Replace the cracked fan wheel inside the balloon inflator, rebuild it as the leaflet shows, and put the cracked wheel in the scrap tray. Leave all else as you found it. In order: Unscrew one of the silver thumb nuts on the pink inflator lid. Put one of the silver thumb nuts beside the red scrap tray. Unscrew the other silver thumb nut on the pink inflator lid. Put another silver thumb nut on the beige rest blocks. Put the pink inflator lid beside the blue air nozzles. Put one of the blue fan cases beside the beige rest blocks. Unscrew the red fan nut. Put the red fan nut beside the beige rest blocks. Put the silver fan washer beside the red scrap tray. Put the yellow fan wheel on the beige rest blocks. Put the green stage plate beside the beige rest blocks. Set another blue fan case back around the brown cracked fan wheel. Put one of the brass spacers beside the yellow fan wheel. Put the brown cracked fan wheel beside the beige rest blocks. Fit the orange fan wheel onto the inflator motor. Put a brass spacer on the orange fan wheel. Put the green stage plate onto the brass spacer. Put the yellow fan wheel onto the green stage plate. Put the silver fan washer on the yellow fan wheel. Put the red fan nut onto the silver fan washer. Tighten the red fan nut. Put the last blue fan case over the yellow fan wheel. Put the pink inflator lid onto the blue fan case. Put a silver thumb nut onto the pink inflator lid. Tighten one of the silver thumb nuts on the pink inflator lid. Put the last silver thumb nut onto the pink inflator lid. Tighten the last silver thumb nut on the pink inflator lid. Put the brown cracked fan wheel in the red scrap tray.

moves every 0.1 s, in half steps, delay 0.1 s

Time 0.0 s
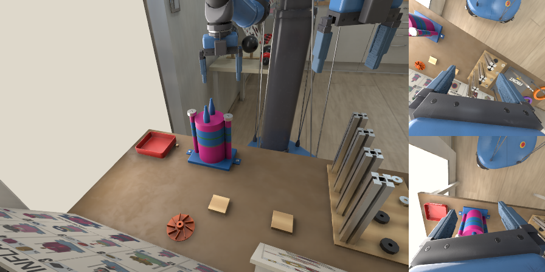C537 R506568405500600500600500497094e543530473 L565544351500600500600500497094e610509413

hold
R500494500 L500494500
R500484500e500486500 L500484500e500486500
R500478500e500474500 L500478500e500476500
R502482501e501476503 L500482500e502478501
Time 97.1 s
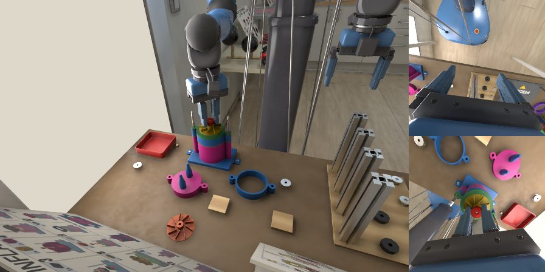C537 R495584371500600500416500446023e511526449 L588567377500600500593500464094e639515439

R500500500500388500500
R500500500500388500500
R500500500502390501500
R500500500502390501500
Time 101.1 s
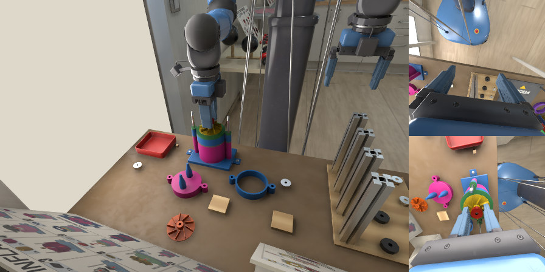C537 R495584371500600500551500586032e511526449 L588567377500600500593500464094e639515439

R500500500500602500500
R500500500500604500500
R500500500500604500500
R500500500500602500500
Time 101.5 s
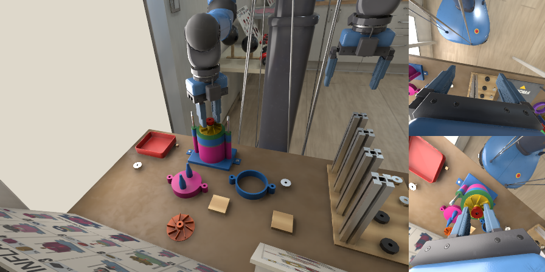C537 R495584371500600500597500524032e511526449 L588567377500600500593500464094e639515439

R500500500501602498500
R500500500501602498500
R500500500500604500500
R500498500500604500500
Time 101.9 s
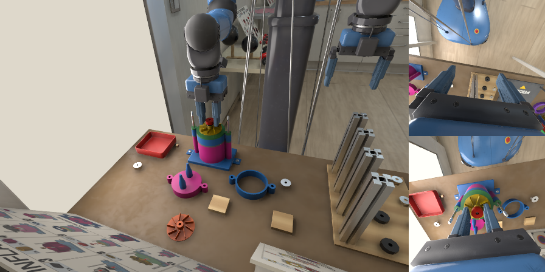C537 R495584371500600500586500449032e511526449 L588567377500600500593500464094e639515439

R500498500500602500500
R500500500500602500500
R500500500500604500500
R500500500500604500500
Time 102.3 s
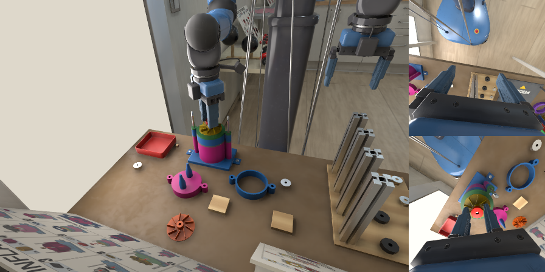C537 R495584371500600500524500403032e511526449 L588567377500600500593500464094e639515439

R500500500500602500500
R500500500500602500500
R500500500500604500500
R500498500500602500500
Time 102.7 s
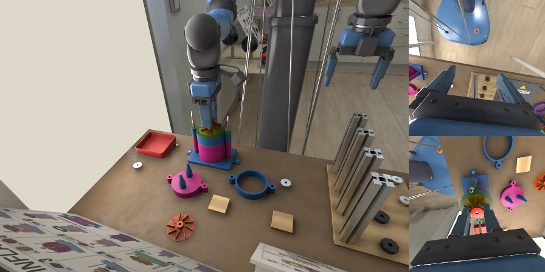C537 R495584371500600500449500414032e511526449 L588567377500600500593500464094e639515439

R500498500500602500500
R500500500500596500500
R500500500500560500500
R500500500500520500500
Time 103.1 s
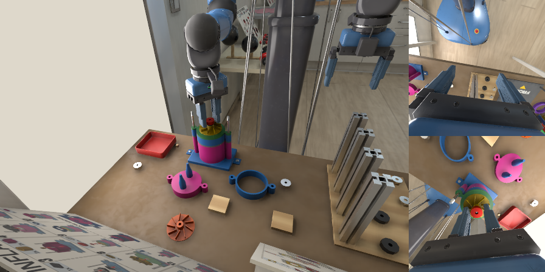C537 R495584371500600500407500462032e511526449 L588567377500600500593500464094e639515439

hold
R502500501500500500488
hold
hold
hold
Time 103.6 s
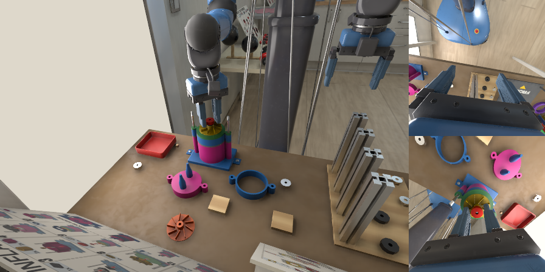C537 R495584371500600500407500463024e511526449 L588567377500600500593500464094e639515439

hold
hold
R500500500500500500496
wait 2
R500500500500456500500
R500498500500412500500
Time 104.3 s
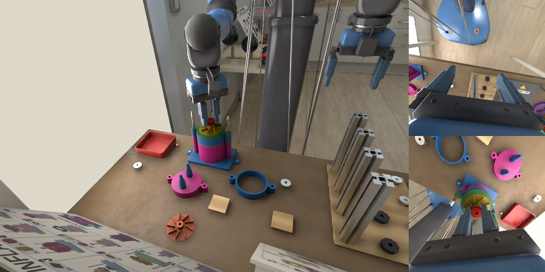C537 R495584371500600500413500451024e511526449 L588567377500600500593500464094e639515439

R500498500500398500500
R500500500498398499500
R500500500498398499500
R500498500500396500500
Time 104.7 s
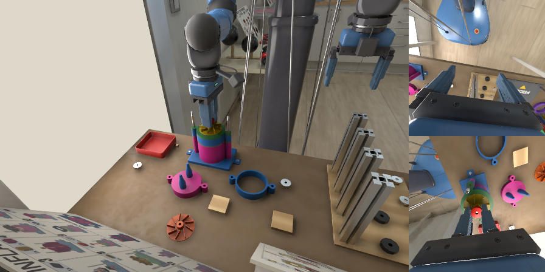C537 R495584371500600500472500404024e511526449 L588567377500600500593500464094e639515439

R500498500500396500500
R500500500500398500500
R500500500500398500500
R500500500500396500500
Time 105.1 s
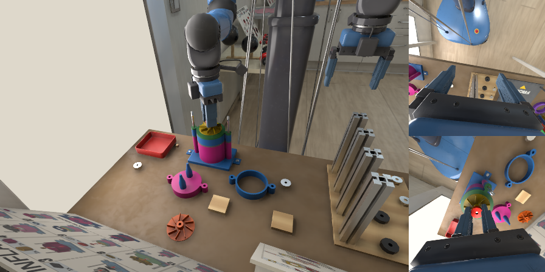C537 R495584371500600500548500412024e511526449 L588567377500600500593500464094e639515439

R500500500500396500500
R500498500500398500500
R502500501500398500500
R502500501500398500500
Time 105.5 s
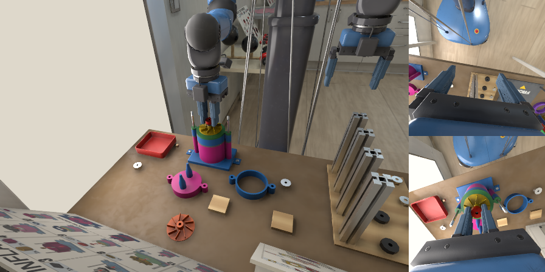C537 R495584371500600500596500472024e511526449 L588567377500600500593500464094e639515439

R500500500500396500500
R499500502501396498500
R499498502502396501500
R502500501502398501500
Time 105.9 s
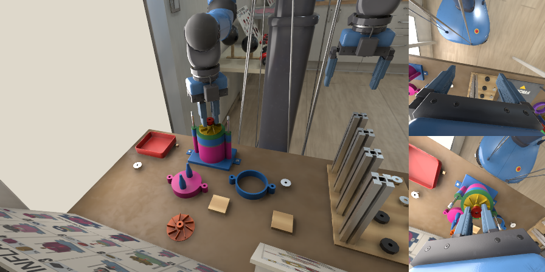C537 R495584371500600500588500548024e511526449 L588567377500600500593500464094e639515439

R500500500500398500500
R499500502500396500500
R499500502500396500500
R500500500502398501500
